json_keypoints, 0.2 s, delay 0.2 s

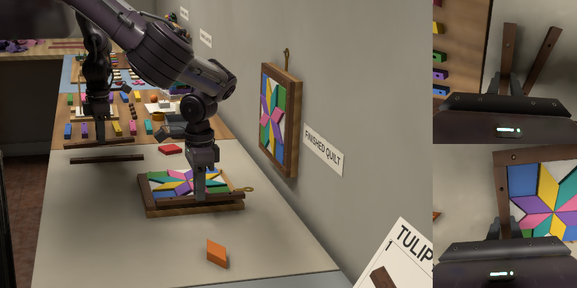R 393 -108 49, 0 0 -100, -1 100 0, 21. L 185 361 46, 0 0 -100, 14 -99 0, 21. Base. Camera 151 -1359 600, 21 92 -32, 98 -22 1
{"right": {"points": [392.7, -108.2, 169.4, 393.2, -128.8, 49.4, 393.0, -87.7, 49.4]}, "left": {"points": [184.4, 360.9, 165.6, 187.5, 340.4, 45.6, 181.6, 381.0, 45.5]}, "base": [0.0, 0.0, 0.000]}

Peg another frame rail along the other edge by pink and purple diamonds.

{"right": {"points": [391.9, -107.3, 172.2, 392.3, -124.0, 52.2, 392.1, -90.4, 52.2]}, "left": {"points": [184.7, 361.1, 165.3, 187.4, 344.5, 45.4, 182.6, 377.3, 45.3]}, "base": [-0.1, 0.1, 0.000]}
